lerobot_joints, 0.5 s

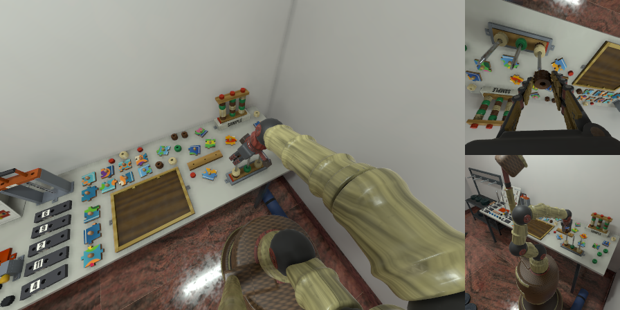R joints -5 -43 49 113 20 40 -43, 419 92 245, 34 24 -91, -57 82 1, 42. Torso joints 92. Base. Head -9 56. Camera 42 181 831, 55 -9 -83, -16 -99 0
{"j1.pos": -4.5, "j2.pos": -42.7, "j3.pos": 49.0, "j4.pos": 113.2, "j5.pos": 19.6, "j6.pos": 40.4, "j7.pos": -42.9, "grip.pos": 32, "t1.pos": 91.8, "forward.pos": 0.0, "left.pos": 0.0, "turn_left.pos": 0.0, "pan.pos": -9.1, "tilt.pos": 56.0}

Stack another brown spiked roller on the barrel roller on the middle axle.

{"j1.pos": 2.0, "j2.pos": -38.9, "j3.pos": 48.3, "j4.pos": 111.3, "j5.pos": 14.2, "j6.pos": 36.7, "j7.pos": -30.8, "grip.pos": 25, "t1.pos": 91.8, "forward.pos": -0.1, "left.pos": 0.1, "turn_left.pos": 0.0, "pan.pos": -9.1, "tilt.pos": 56.0}
